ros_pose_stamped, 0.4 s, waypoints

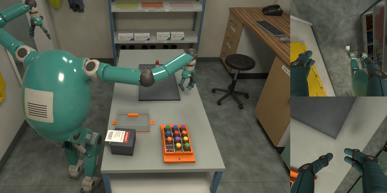R 208 -765 964, 2 2 -100, 71 -70 0, 27, tips 0 -23 145, 12 22 146, -12 22 147. L 377 355 1125, 0 0 -100, 0 -100 0, 126, tips 0 75 145, 12 -74 147, -12 -74 147. Base. Camera -969 -806 1772, 77 20 -61, 25 -97 0
right_pose: {position: {x: 0.2083, y: -0.7650, z: 0.9644}, orientation: {x: -0.923, y: -0.386, z: -0.011, w: 0.004}}
right_gripper: {position: 0.0274}
right_thumb: {thumb_x: 0.0000, thumb_y: -0.0228, thumb_z: 0.1454}
right_index: {index_x: 0.0115, index_y: 0.0217, index_z: 0.1462}
right_middle: {middle_x: -0.0115, middle_y: 0.0217, middle_z: 0.1465}
left_pose: {position: {x: 0.3773, y: 0.3550, z: 1.1251}, orientation: {x: 1.000, y: 0.001, z: -0.001, w: 0.001}}
left_gripper: {position: 0.1261}
left_thumb: {thumb_x: 0.0000, thumb_y: 0.0751, thumb_z: 0.1455}
left_index: {index_x: 0.0115, index_y: -0.0741, index_z: 0.1465}
left_middle: {middle_x: -0.0115, middle_y: -0.0741, middle_z: 0.1465}
base: {forward: 0.0000, left: 0.0000, turn_left: 0.000}

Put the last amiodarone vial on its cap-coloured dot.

right_pose: {position: {x: 0.2068, y: -0.7652, z: 0.9645}, orientation: {x: -0.923, y: -0.386, z: -0.012, w: 0.003}}
right_gripper: {position: 0.0272}
right_thumb: {thumb_x: 0.0000, thumb_y: -0.0229, thumb_z: 0.1453}
right_index: {index_x: 0.0115, index_y: 0.0218, index_z: 0.1461}
right_middle: {middle_x: -0.0115, middle_y: 0.0218, middle_z: 0.1465}
left_pose: {position: {x: 0.3756, y: 0.3548, z: 1.1257}, orientation: {x: 1.000, y: 0.001, z: 0.000, w: 0.001}}
base: {forward: 0.0711, left: 0.0078, turn_left: -0.003}
